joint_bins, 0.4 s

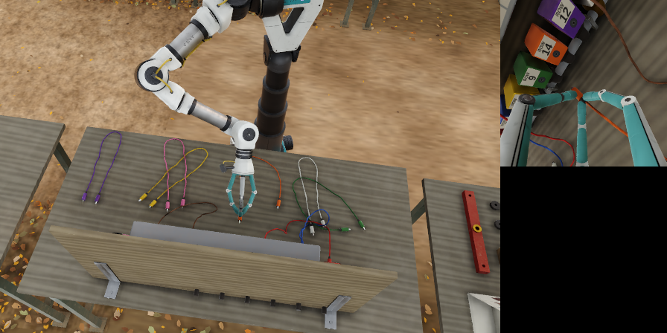R joints 64 59 -112 117 3 -66 -70, 586 -296 106, 68 -19 -71, -68 18 -71, 11, tips 0 -20 199, 8 0 198, -7 0 197. Torso joints 505. Base. Camera 1186 -474 1426, -50 16 -85, 23 97 5

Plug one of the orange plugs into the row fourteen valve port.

139 119 130 94 150 147 122 22 128 128 128 128 128 128 128 128 128 127 128 128 128
